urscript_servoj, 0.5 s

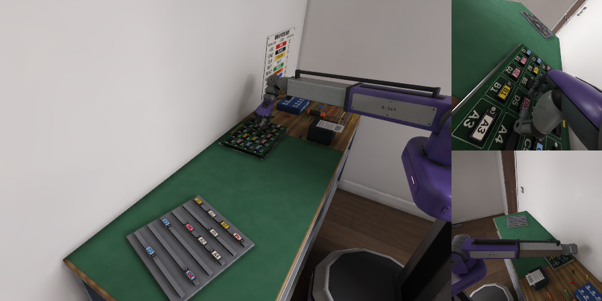R joints 30 82 267 35 -96 -107, 696 -253 23, -3 2 -100, 22 98 1, 10, tips 17 25 105, 18 69 106, 7 33 70, -8 29 64, -17 31 56. Torso joints 674. Base. Camera 462 892 654, 30 -78 -55, -93 -37 2
servoj([0.5213, 1.4374, 0.267, 0.6172, -1.6718, -1.8680])
rq_move(226)
set_thumb([0.017, 0.025, 0.105])
set_index([0.018, 0.069, 0.106])
set_middle([0.007, 0.033, 0.070])
set_ring([-0.008, 0.029, 0.064])
set_little([-0.017, 0.031, 0.056])
set_torso([0.674])
set_base([0.000, 0.000, 0.0000])

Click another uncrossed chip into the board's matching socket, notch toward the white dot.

servoj([0.5211, 1.4162, 0.269, 0.6160, -1.6544, -1.8804])
rq_move(255)
set_thumb([0.017, 0.039, 0.099])
set_index([0.020, 0.054, 0.098])
set_ring([-0.009, 0.029, 0.063])
set_little([-0.017, 0.031, 0.057])
set_base([0.000, 0.000, -0.0001])
